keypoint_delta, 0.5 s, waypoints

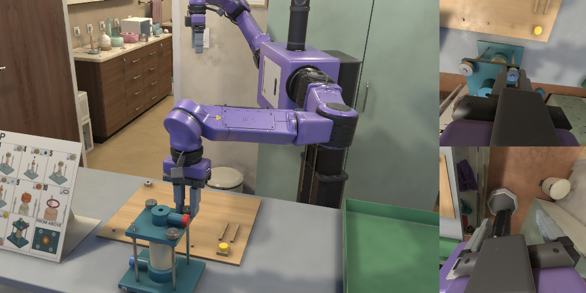R -79 277 1537, 0 100 0, -18 0 98, 94. L -61 497 762, 0 100 0, 95 0 -32, 25. Base. Camera 676, 1 41 91, 100 -3 0

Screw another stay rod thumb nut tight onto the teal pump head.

R500500501 L501499501472501501527501498 B500500499
